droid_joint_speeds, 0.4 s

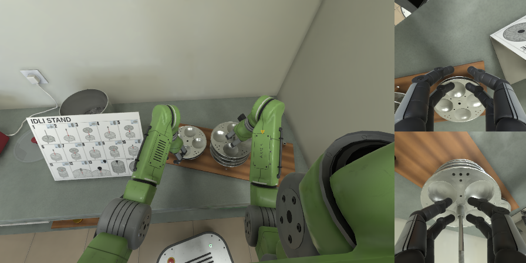R joints 25 -30 60 89 142 133 7, 441 -313 162, 29 7 -96, -24 97 0, 28, tips 18 -22 146, 18 22 147, -18 19 145, -18 -19 145. L joints -32 2 55 43 134 128 30, 479 -46 99, -2 2 -100, 71 71 0, 24, tips 18 21 146, 18 -19 146, -18 -19 146, -18 19 146. Torso joints 773. Base. Camera 101 -25 808, 54 -18 -82, -32 -95 0

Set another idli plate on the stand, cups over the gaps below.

[-0.05, 0.01, 0.36, -0.24, -0.23, 0.34, -0.55, 0.78, 0.000, 0.000, 0.000, 0.000, 0.000, 0.000, 0.000, 0.002, 0.002, 0.000, -0.002, 0.002, 0.00, 0.01, 0.00, 0.00, 0.00, 0.00, 0.00, 0.78, 0.000, 0.000, 0.000, 0.000, 0.000, 0.000, 0.000, 0.000, 0.000, 0.000, 0.000, 0.000, 0.000, 0.000, 0.000, 0.000]
